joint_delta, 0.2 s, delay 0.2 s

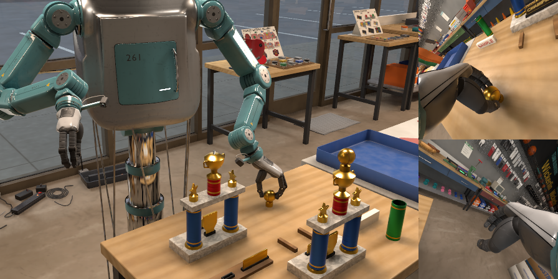R joints 4 43 -25 135 -6 -81 65, 423 -280 321, 34 -3 -94, 88 -34 33, 34, tips 15 22 124, 21 71 125, 4 72 125. L joints 3 41 -48 94 -7 -77 115, 309 357 46, 0 0 -100, -49 -87 0, 35, tips 15 -21 124, 21 -71 125, 4 -70 125. Torso joints 519. Base. Camera 1491 -384 781, -85 37 -36, 39 92 1

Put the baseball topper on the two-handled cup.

R500500500500501500500501t500500500i500500500m500500500 L508540511620536408479485t501484496i499512497m500506498 B500500500
